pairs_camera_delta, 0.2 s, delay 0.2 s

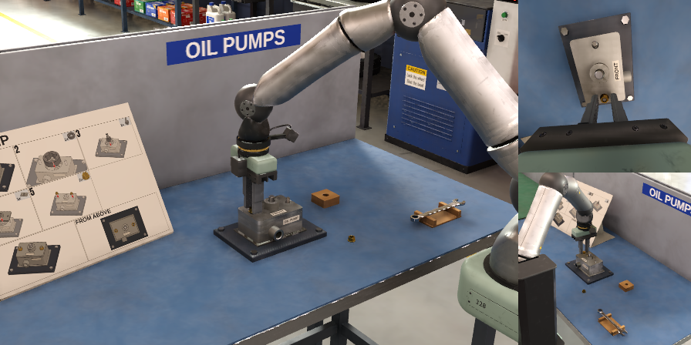R -13 68 1479, -1 92 40, 53 34 -78, 22. Base. Camera 734, 1 -92 -39

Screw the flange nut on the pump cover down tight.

position x=+0 y=+0 z=+0 rotation rx=+0.6 ry=-50.3 rz=-21.6 | base forward=+0 left=+0 turn_left=+0.0
